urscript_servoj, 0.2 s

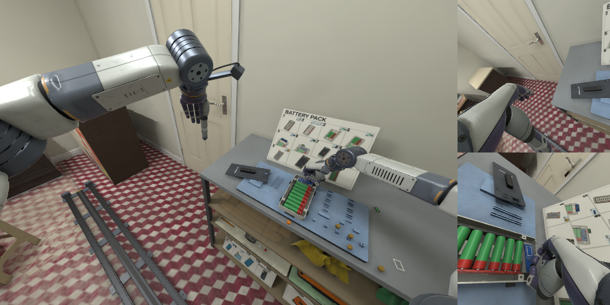R joints 62 80 -74 88 88 -46 -10, 537 -506 32, -7 -7 -100, 96 26 -9, 0, tips 17 36 106, 19 53 108, 6 44 67, -10 41 60, -22 41 54. L joints 111 11 -83 82 -106 91 -110, 589 -40 341, 0 0 -100, -100 0 0, 96, tips 15 12 123, 21 -106 124, 4 -106 125, -13 -107 122, -28 -104 102. Torso joints 683. Base. Camera 136 -20 561, 79 -18 -58, -23 -97 0
servoj([1.0786, 1.3984, -1.2848, 1.5364, 1.5415, -0.8087, -0.1707]) # right
rq_move(255) # right
set_thumb([0.017, 0.036, 0.106]) # right
set_index([0.019, 0.053, 0.108]) # right
set_middle([0.006, 0.044, 0.067]) # right
set_ring([-0.010, 0.041, 0.060]) # right
set_little([-0.022, 0.041, 0.054]) # right
servoj([1.9435, 0.1899, -1.4572, 1.4307, -1.8447, 1.5920, -1.9189]) # left
rq_move(0) # left
set_thumb([0.015, 0.012, 0.123]) # left
set_index([0.021, -0.106, 0.124]) # left
set_middle([0.004, -0.106, 0.125]) # left
set_ring([-0.013, -0.107, 0.122]) # left
set_little([-0.028, -0.104, 0.102]) # left
set_torso([0.683])
set_base([0.000, 0.000, 0.0000])

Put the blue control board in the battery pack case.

servoj([1.0710, 1.4003, -1.2919, 1.5563, 1.4816, -0.7935, -0.0620]) # right
rq_move(254) # right
set_thumb([0.017, 0.038, 0.105]) # right
set_index([0.020, 0.050, 0.106]) # right
set_little([-0.021, 0.041, 0.053]) # right
